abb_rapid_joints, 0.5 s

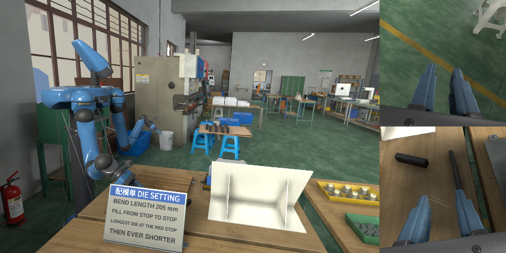R joints 49 39 85 38 -86 139, 613 -613 965, 79 3 -61, 5 -100 0, 36. L joints 65 6 136 29 -101 156, 356 557 934, 67 31 -68, 42 -91 0, 23. Torso joints 551. Base. Camera 939 -1450 1484, -14 96 -22, 99 15 4
T_ROB_R: MoveAbsJ [48.6,38.9,85.0,38.0,-86.0,139.4], vmax, fine, tool0;
T_ROB_R: g_MoveTo 36.1;
T_ROB_L: MoveAbsJ [65.0,6.1,136.0,28.8,-100.8,156.4], vmax, fine, tool0;
T_ROB_L: g_MoveTo 22.8;
Set_torso [551.2];
Set_base [0.0,0.0,0.0];

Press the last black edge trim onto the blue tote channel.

T_ROB_R: MoveAbsJ [48.0,40.7,79.3,38.0,-82.8,137.3], vmax, fine, tool0;
Set_base [0.0,0.1,0.0];
